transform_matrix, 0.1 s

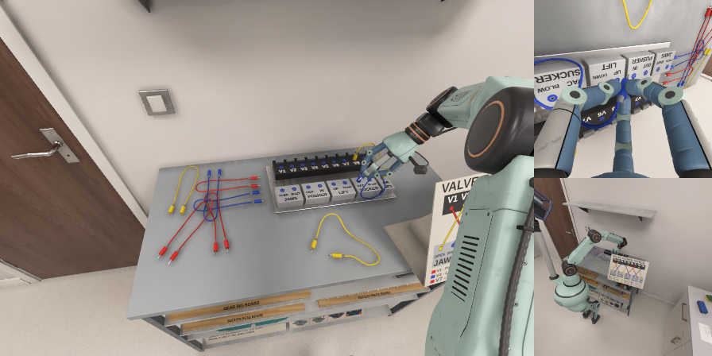R 506 -155 1018, -1 55 -83, 39 77 51, 8, tips 0 -11 147, 10 6 146, -11 7 147. Base. Camera 52 202 1523, 67 -7 -74, -10 -99 0
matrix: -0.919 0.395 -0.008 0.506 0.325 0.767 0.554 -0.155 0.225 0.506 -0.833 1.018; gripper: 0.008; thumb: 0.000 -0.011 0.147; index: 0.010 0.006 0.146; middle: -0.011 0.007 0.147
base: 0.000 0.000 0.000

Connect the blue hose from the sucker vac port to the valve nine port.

matrix: -0.941 0.339 0.010 0.521 0.318 0.869 0.379 -0.208 0.120 0.360 -0.925 1.016; gripper: 0.000; thumb: 0.000 0.000 0.141; index: -0.003 -0.002 0.138; middle: 0.002 -0.002 0.139
